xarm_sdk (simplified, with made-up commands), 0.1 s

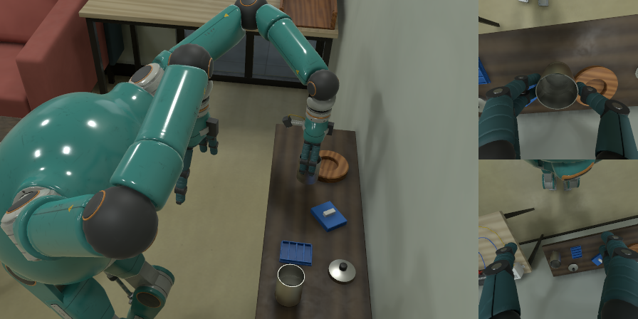R 302 -31 296, 0 0 -100, 0 100 0, 126, tips 0 -75 146, 12 74 147, -12 74 147. L 487 293 102, 0 -1 -100, -4 100 -1, 51, tips 0 34 145, 12 -34 147, -12 -34 147. Base. Camera 582 -670 950, -21 71 -67, 95 31 3
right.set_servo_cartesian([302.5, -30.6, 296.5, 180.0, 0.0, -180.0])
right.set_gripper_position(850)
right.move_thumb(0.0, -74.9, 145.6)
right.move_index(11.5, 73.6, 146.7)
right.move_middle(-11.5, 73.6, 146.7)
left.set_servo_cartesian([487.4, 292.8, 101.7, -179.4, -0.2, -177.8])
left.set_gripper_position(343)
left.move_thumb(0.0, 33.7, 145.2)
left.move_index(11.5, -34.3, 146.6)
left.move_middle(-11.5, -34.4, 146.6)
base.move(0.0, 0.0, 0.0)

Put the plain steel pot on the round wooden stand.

right.set_servo_cartesian([302.6, -30.9, 296.5, 180.0, 0.0, -180.0])
left.set_servo_cartesian([505.7, 337.7, 100.7, -179.6, -0.1, -175.6])
left.set_gripper_position(245)
left.move_thumb(0.0, 14.3, 140.1)
left.move_index(11.5, -17.6, 143.5)
left.move_middle(-11.5, -17.7, 143.5)
base.move(-0.1, 0.3, 0.0)
